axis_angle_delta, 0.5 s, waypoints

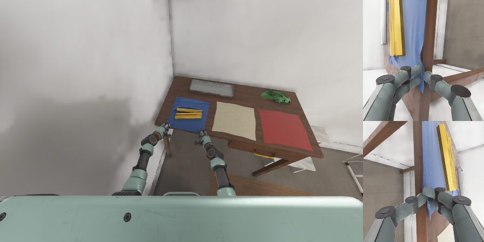R 541 -128 802, 84 23 -50, 53 -12 84, 0, tips 0 -3 141, 12 7 144, -12 13 145. L 594 99 803, 76 -35 -55, -55 12 -83, 2, tips 0 8 145, 12 -10 147, -12 -13 147. Base. Head 0 55. Camera 124 0 1558, 57 0 -82, 0 -100 0

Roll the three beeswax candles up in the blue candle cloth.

right position: -0.2 0.0 -0.3; rotation: 0.38 0.92 0.09 0.6; thumb: 0.0 -0.3 0.3; index: 0.0 0.1 0.2; middle: 0.0 -0.4 0.0
left position: 0.0 0.0 -0.1; rotation: -0.18 0.98 -0.08 0.1; gripper: 0.0; thumb: 0.0 -0.7 -0.3; index: 0.0 0.9 -0.2; middle: 0.0 0.8 -0.3
base: 0.0 0.0 0.0
head: 0.1 0.0
